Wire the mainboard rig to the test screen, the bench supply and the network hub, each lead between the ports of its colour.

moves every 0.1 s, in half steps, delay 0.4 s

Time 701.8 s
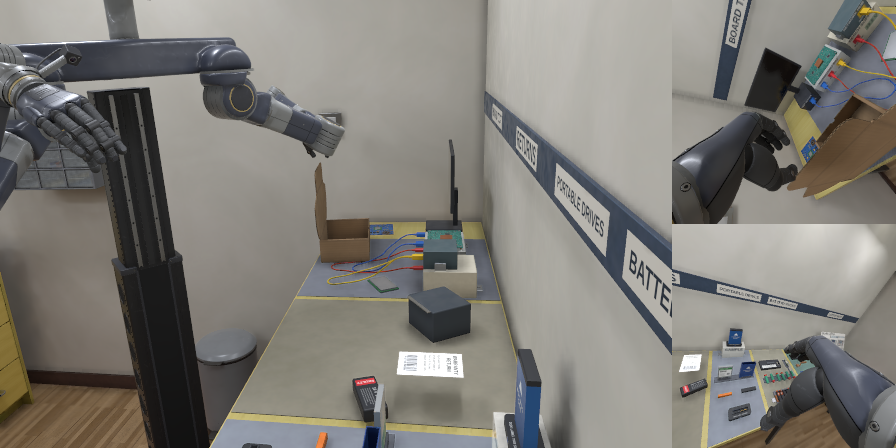C517 R410523450545589501564469430096t515488623i521606624m504606625r487607622l472604602e335554462 L479570697511590542402504517032t515477624i521430625m504430625r488429622l473427609e486543624

hold
L497506503i500501500m500501500r500501500l500501500
L497516503e502502496
L497530500e500508494
L499540499t500499500e496516490
L499542499e495518488
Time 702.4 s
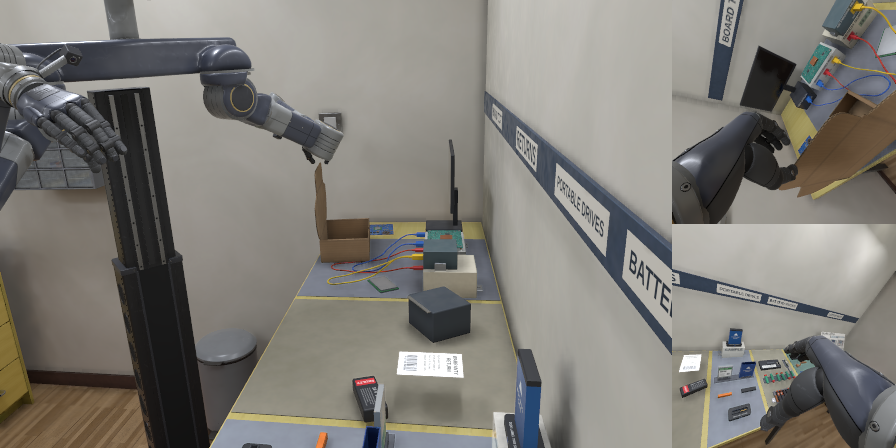C517 R411523450545589501564469430096t515488623i521606624m504606625r487607622l472604602e335554462 L478573697511590543402504518032t515476625i521430625m504430625r488429622l473427609e485546623

L499540501e495516491
L496532501
L496520501
L497510500
hold
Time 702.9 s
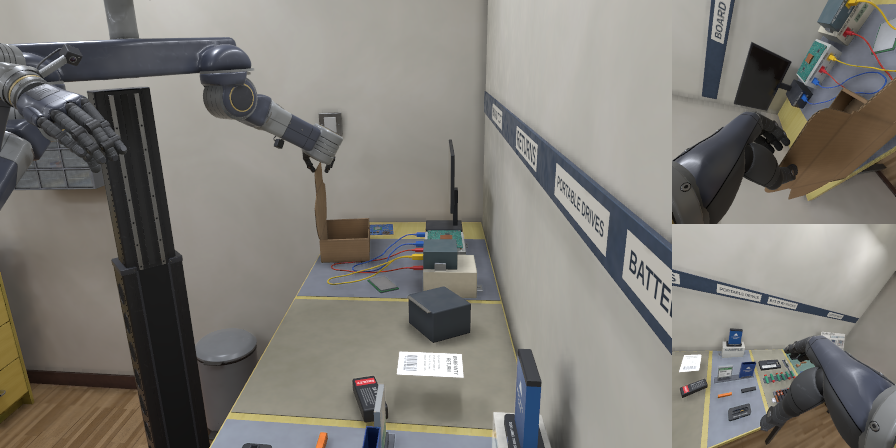C517 R411523450545589501564469430096t515488623i521606624m504606625r487607622l472604602e335554462 L479583697511590543402504518030t515476625i521431625m504431625r488430622l473428609e484550621

hold
hold
Lt500495500i500504500m500505500r500506500l500505500
hold
Lt500495500i500505500m500505500r500506500l500505500
